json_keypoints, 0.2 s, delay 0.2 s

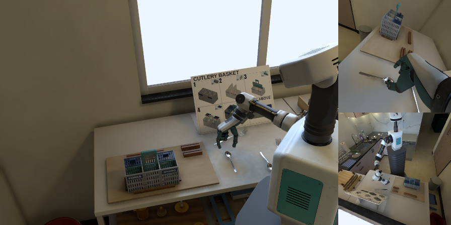R 434 -423 68, -15 23 -96, 78 62 2, 33, tips 15 14 124, 15 79 126, 6 44 74, -10 40 66, -21 39 59. Base. Camera -132 721 1129, 51 -65 -56, -82 -57 -7
{"arm": {"points": [452.4, -450.3, 183.2, 413.3, -439.2, 67.2, 454.6, -406.4, 68.4], "thumb": [14.9, 14.0, 124.4], "index": [15.5, 79.4, 125.8], "middle": [6.0, 43.9, 74.1], "ring": [-9.9, 40.4, 66.1], "little": [-21.0, 39.3, 59.5]}, "base": [0.0, 0.0, 0.000]}

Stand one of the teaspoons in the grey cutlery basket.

{"arm": {"points": [450.1, -449.8, 163.9, 409.5, -446.8, 48.0, 446.8, -409.6, 47.9], "thumb": [15.4, 13.8, 124.3], "index": [15.5, 79.5, 125.7], "middle": [5.8, 43.9, 73.5], "ring": [-9.9, 40.0, 65.7], "little": [-21.6, 39.3, 58.9]}, "base": [-0.1, -0.2, 0.000]}
